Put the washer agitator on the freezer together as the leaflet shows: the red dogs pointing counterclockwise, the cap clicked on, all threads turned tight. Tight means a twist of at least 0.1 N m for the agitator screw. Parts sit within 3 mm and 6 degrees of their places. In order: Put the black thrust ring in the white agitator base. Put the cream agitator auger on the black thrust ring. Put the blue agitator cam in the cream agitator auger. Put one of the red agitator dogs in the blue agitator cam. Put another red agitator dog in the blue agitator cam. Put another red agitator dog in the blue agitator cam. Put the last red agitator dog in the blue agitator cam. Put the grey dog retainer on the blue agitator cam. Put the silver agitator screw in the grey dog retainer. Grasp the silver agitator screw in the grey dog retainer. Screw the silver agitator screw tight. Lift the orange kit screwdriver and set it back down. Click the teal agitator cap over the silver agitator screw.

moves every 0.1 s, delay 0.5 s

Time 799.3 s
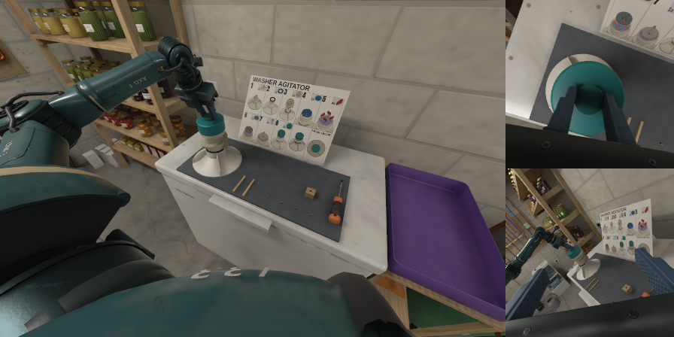C544 R592533289448506585581535546110e619546168 L463575392515592537593500462034e402543322

L501502501496500502500
L500502500496500502500
hold
hold
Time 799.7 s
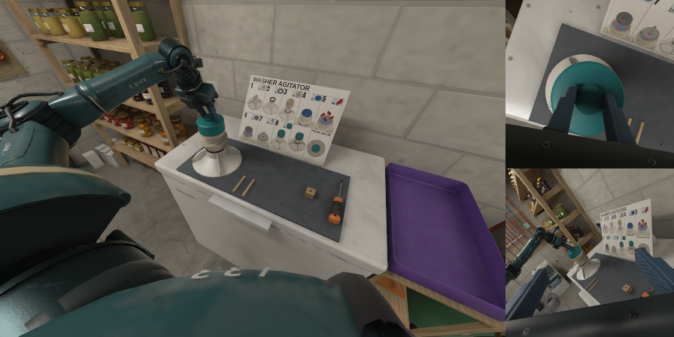C544 R592533289448506585581535546110e619546168 L463576392515591538593500462034e402543322

L500502500
L500503500
L500505500
L500506500
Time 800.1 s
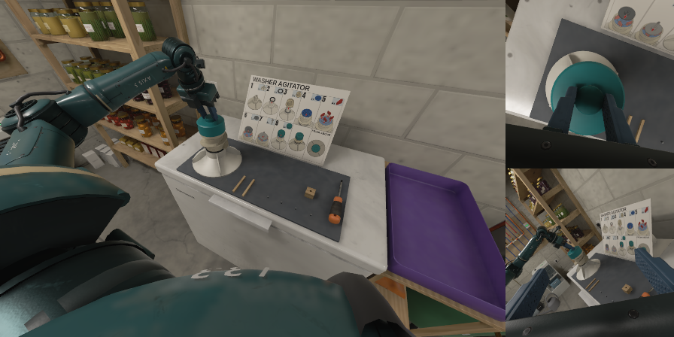C544 R592533289448506585581535546110e619546168 L463576393513593533593500462034e404543324

L500508500
L500509500
L500511501
L500512501
L500513500
L500515500
